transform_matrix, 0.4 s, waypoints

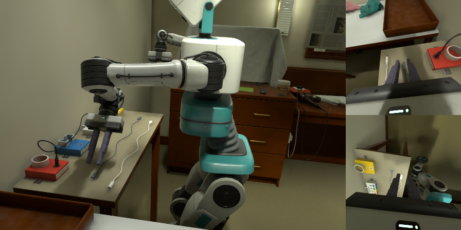R 312 -432 190, 1 31 -95, -100 2 0, 25. L 405 254 58, 3 71 -71, 100 -4 0, 26. Base. Camera 62 1032 527, 10 -94 -34, -99 -12 5
right matrix: -0.024 -1.000 0.005 0.312 -0.951 0.024 0.308 -0.432 -0.308 0.002 -0.951 0.190; gripper: 0.025
left matrix: 0.023 0.999 0.029 0.405 0.708 -0.037 0.705 0.254 0.706 0.004 -0.708 0.058; gripper: 0.026
base: 0.000 0.000 0.000

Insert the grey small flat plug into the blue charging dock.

right matrix: -0.024 -1.000 0.005 0.312 -0.951 0.024 0.308 -0.432 -0.308 0.003 -0.951 0.189
left matrix: 0.033 0.999 0.031 0.405 0.711 -0.046 0.702 0.254 0.702 -0.001 -0.712 0.016
